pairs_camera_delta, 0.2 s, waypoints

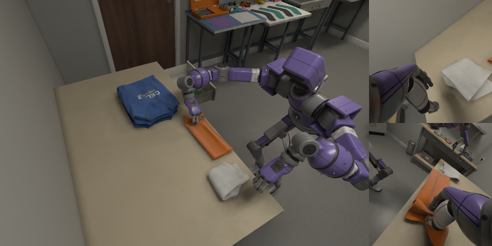R 58 -23 1228, -4 65 76, 48 68 -56, 9, tips 16 40 121, 21 64 125, 4 65 124, -12 62 122. L 309 232 838, -1 69 73, 88 -34 34, 42, tips 15 -18 124, 21 -75 126, 4 -76 125, -13 -76 122. Base. Camera 1697, 2 -69 -73

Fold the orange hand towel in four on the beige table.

R: position x=-2 y=+0 z=+6 rotation rx=+0.0 ry=+0.1 rz=-0.6 grip=-9 thumb thumb_x=+1 thumb_y=+10 thumb_z=-4 index index_x=+0 index_y=-10 index_z=-3 middle middle_x=+0 middle_y=-5 middle_z=-1 ring ring_x=+0 ring_y=-2 ring_z=+0 | L: position x=-1 y=+0 z=+0 grip=-1 thumb thumb_x=+0 thumb_y=+0 thumb_z=+0 index index_x=+0 index_y=+0 index_z=+0 middle middle_x=+0 middle_y=+0 middle_z=+0 ring ring_x=+0 ring_y=+0 ring_z=+0 | base forward=+0 left=+0 turn_left=+0.0
